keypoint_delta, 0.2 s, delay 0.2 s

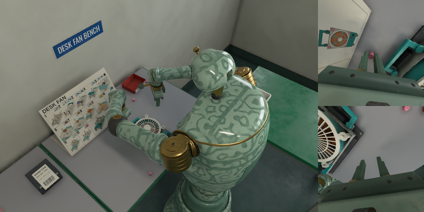R -13 1123 1003, 1 100 1, -27 -1 96, 34. L -219 1210 926, 0 100 0, 91 0 -42, 17. Base. Camera 1231, 0 76 65, 100 0 0

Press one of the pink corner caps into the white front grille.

R500500500 L534444464492500501508500497 B500500500
